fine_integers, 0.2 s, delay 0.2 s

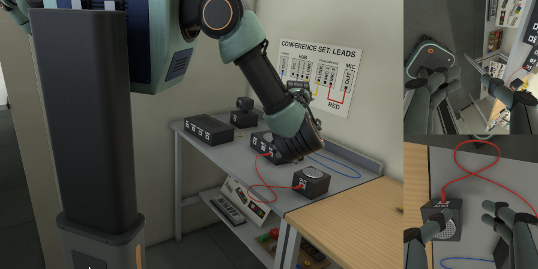R 406 -394 132, 0 0 -100, 48 88 0, 44, tips 0 -36 146, 12 25 147, -12 24 147. L 375 346 178, 13 -57 -81, 59 -62 52, 30, tips 0 24 146, 12 -23 147, -12 -23 147. Base. Camera -600 -439 608, 87 32 -39, 36 -93 3
40597,-39430,13198,7809,30406,-47,4354,0,-3650,14566,1151,2458,14672,-1152,2370,14653,37468,34650,17777,23828,8340,-931,2960,0,2392,14563,1151,-2277,14679,-1151,-2277,14678,0,0,0

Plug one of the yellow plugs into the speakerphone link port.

40613,-39276,13228,7412,30514,-57,2244,0,-1987,14271,1152,1378,14473,-1151,1355,14451,37448,34621,17811,23827,8342,-941,3025,0,2436,14596,1152,-2312,14688,-1151,-2312,14688,-1,-2,2
